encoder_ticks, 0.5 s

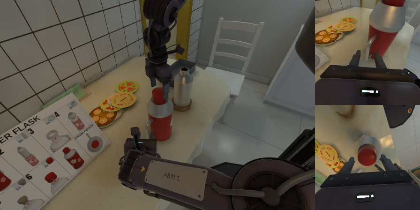R joints 99 15 -118 82 -66 12 114, 526 -72 293, 0 0 -100, -68 73 0, 82. L joints 49 25 -82 45 -33 41 -155, 566 50 145, 12 -88 -47, -99 -14 0, 42. Torso joints 909. Base. Camera 415 413 689, 17 -70 -70, -98 -20 -4
3176,2224,707,2979,1298,2185,3345,82,2611,2332,1116,2559,1678,2513,286,42,909,0,0,2048

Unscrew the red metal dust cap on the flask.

3134,2212,687,2951,1333,2160,3336,82,2609,2250,1096,2471,1705,2516,293,42,909,0,0,2048
